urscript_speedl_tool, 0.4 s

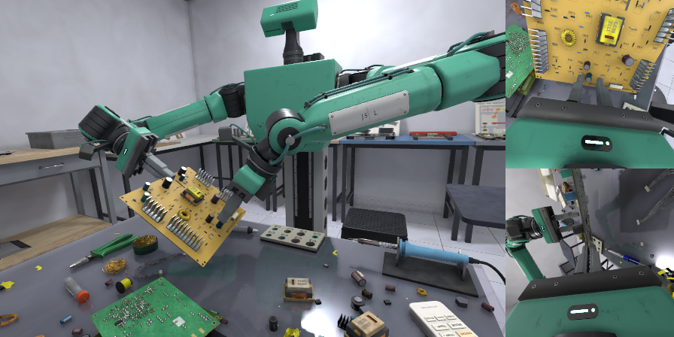R -203 133 570, 77 60 -22, -57 80 18, 2. L -64 200 499, -58 79 18, 28 -1 96, 24. Base. Camera 333, -1 21 98, 100 5 0

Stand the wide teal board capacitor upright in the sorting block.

speedl(in_tool([0.000, 0.000, 0.000, 0.00, 0.00, 0.00]), a=5) # right
rq_move(255) # right
speedl(in_tool([-0.001, 0.000, 0.023, 0.00, 0.00, 0.00]), a=5) # left
rq_move(199) # left
set_base([0.000, 0.000, 0.000])
